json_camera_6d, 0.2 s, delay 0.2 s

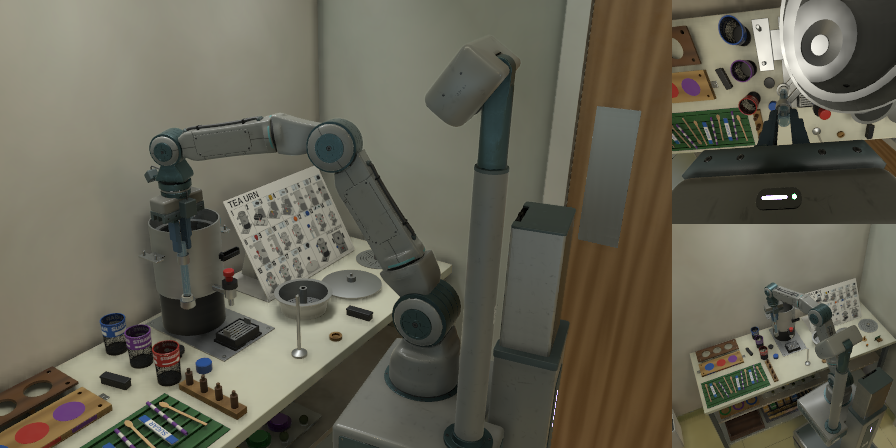R -342 46 1419, 1 92 38, 59 -31 74, 16. Base. Camera 842, -1 -93 -38
{"arm": {"position": [-0.342, 0.046, 1.419], "rotation": [-0.808, -0.214, 0.549, 0.590, -0.314, 0.744], "gripper": 0.016}, "base": [0.000, 0.000, 0.000]}

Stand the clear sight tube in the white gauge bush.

{"arm": {"position": [-0.341, 0.050, 1.422], "rotation": [-0.808, -0.214, 0.549, 0.590, -0.314, 0.744], "gripper": 0.010}, "base": [0.000, 0.000, 0.000]}
